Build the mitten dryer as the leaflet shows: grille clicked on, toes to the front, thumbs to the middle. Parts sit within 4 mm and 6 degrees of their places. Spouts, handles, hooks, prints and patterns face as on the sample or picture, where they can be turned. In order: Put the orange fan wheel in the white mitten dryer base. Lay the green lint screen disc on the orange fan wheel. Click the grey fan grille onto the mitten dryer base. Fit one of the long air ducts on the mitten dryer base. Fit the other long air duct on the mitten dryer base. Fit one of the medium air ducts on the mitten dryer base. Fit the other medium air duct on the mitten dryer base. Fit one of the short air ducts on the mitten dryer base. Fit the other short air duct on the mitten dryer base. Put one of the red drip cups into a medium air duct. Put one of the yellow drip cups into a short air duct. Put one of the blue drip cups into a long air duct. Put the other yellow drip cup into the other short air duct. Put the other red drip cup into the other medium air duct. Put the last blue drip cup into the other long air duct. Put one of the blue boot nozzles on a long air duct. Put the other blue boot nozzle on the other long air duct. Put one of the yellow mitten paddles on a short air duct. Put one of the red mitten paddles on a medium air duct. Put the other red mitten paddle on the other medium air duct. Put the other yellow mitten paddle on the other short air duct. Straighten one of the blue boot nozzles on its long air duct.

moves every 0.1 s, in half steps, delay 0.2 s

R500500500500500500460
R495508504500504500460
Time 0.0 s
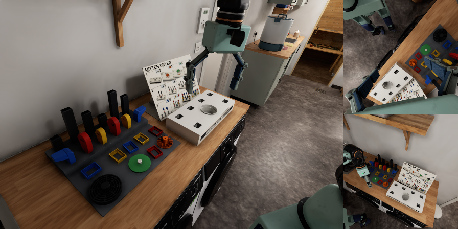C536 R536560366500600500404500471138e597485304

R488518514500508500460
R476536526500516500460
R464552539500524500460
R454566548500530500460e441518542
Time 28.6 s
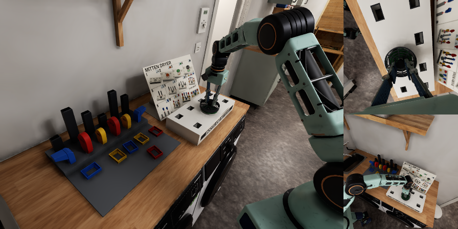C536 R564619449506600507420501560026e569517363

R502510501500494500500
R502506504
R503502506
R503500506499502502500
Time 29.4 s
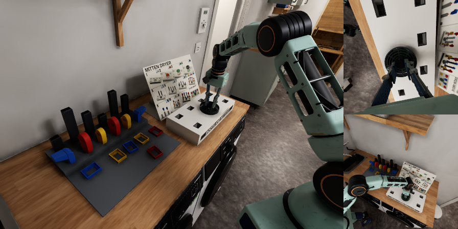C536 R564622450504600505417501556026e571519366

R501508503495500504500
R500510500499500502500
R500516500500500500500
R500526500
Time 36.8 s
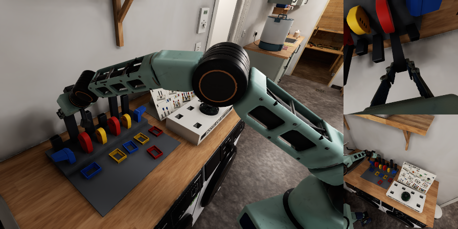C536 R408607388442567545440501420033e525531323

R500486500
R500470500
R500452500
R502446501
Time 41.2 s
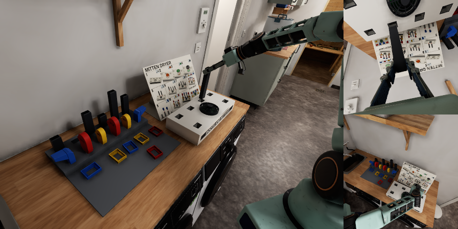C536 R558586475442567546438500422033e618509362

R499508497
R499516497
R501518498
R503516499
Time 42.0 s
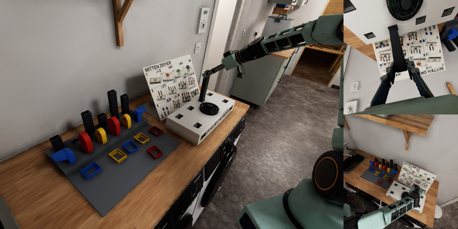C536 R558591474442567546438500422033e619511364

R500522500
hold
hold
hold
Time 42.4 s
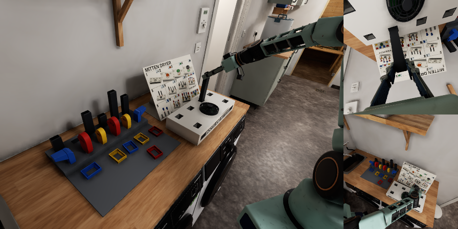C536 R558593474442567546438500422033e620512364

R499520502
R499530502
R499536502498498499500
R499534502
R499526502
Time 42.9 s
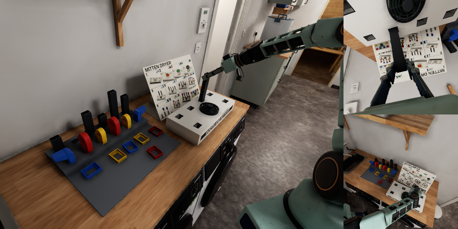C536 R558596474442567546438500421033e620513366

R499520502
R499512502
R499502502498500499512
R500500500
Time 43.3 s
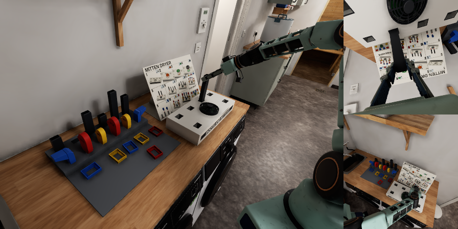C536 R558596474442567546438500421033e620513366

hold
hold
hold
R499500502
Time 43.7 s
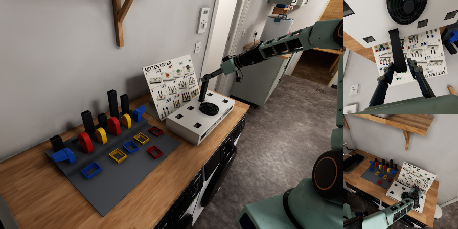C536 R558596474442568545438500421045e620513366

hold
R500500500
hold
R501498498
R505486496
R511470493500500500507
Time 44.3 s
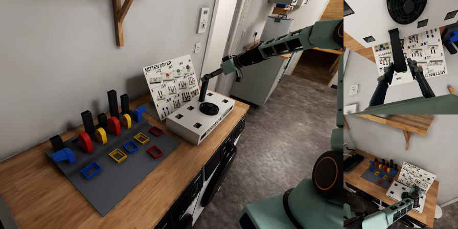C536 R558596475442568545438500421045e620513366

R517450487
R514438480
R486442469
R452454459499500497500
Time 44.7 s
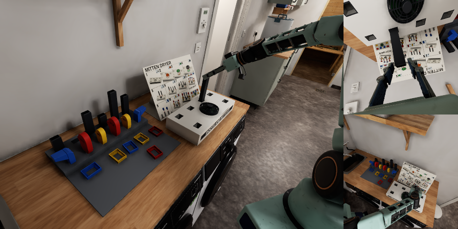C536 R560588472442567546438500421052e620508360

R419478456498498496500
R404498459498498496500
R397508459496500495500
R398506460494500494500
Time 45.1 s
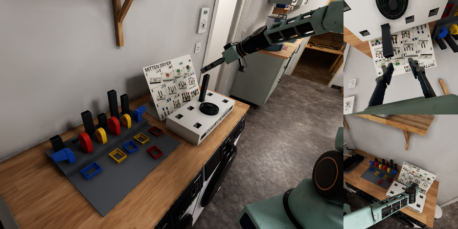C536 R545581463443569544439500421052e612501354

R398506458493498492500
R397508459493498489500
R395508458491500488500
R397508459493500489500
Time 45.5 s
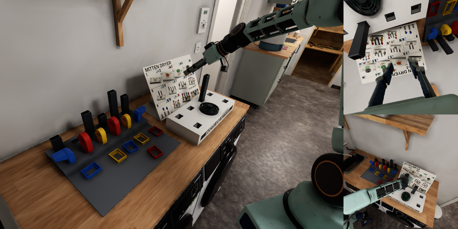C536 R526582455447574541439500421052e597499352

R398508458495500493500
R398508458496500495500
R398506460498500496500
R397506459
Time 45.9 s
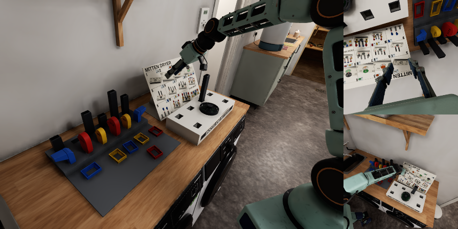C536 R504584447452579537439500421052e582501351

R398508460
R398506460502498504500
R399506459503498506500
R399504459505500507500
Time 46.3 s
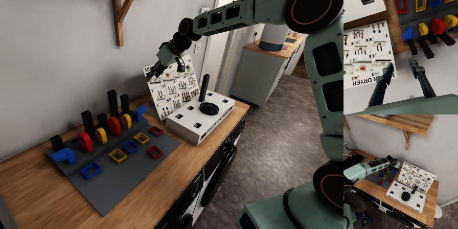C536 R481585438453580537439501421052e568505349

R397506459506500506500
R398510460
R409520469501500503500
R422530479
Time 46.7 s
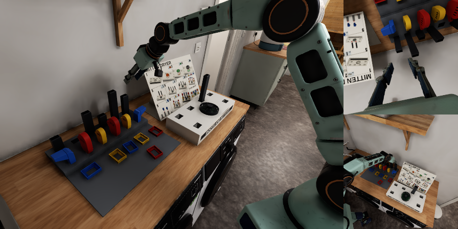C536 R459586430450577539440501420052e555510346

R448534491
R473530498
R492516502
R499506502
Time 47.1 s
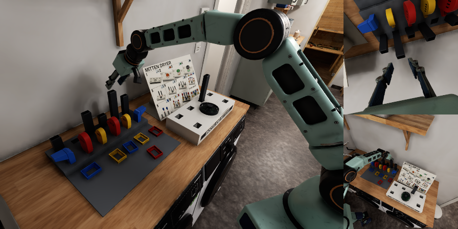C536 R444593426449577539439501420052e546518346

hold
hold
R498514503
R492528507
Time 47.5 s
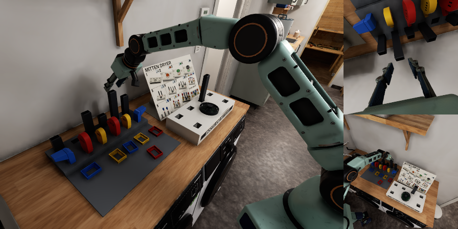C536 R443594426449577539440500420052e546518346

R488538509
R488542509
R489540507
R492534507501500498460
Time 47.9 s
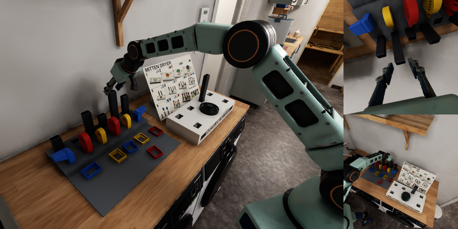C536 R441601428449577539440500420052e543523349

R493524505501500498460
R495512504500500500460
R499506502
hold
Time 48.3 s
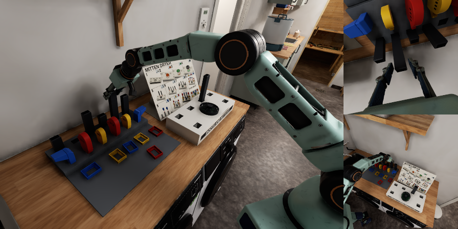C536 R440607429450577539440501420052e541527350

R500500500500500500460
R500500500500500500460
hold
hold
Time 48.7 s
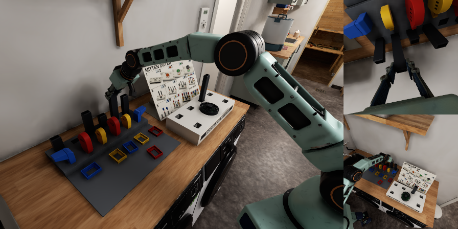C536 R440607429450577539440501420033e541527350

R500486500
R500470500
R500456500
R501450498
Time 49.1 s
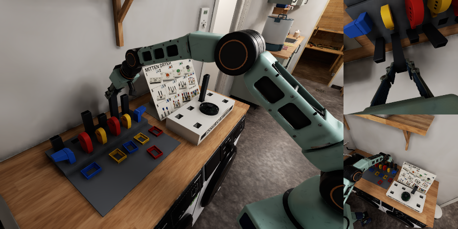C536 R440604429450577539440501420033e541526350

R504440500
R512426500
R531418499
R553420496
